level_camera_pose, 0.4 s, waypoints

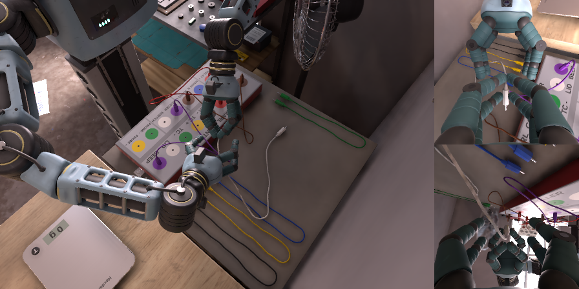R -25 619 338, 30 50 81, -95 15 26, 71, tips 19 -43 131, 19 44 131, -19 44 131, -19 -44 131. L -18 605 378, -7 73 -68, -95 15 26, 0, tips 19 6 131, 19 -7 131, -19 -13 131, -19 11 131. Base. Camera 751, -3 87 49, 100 4 0
R494655334530550581405515526071t500500500i500500500m500500500r500500500 L496651344493573432405515526000t500500500i500500500m500500500r500500500 B500500500

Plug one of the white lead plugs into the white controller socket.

R495657339530550581405515526042t500510499i500487499m500487499r500513499 Lt500497499i500504498m500507498r500494498
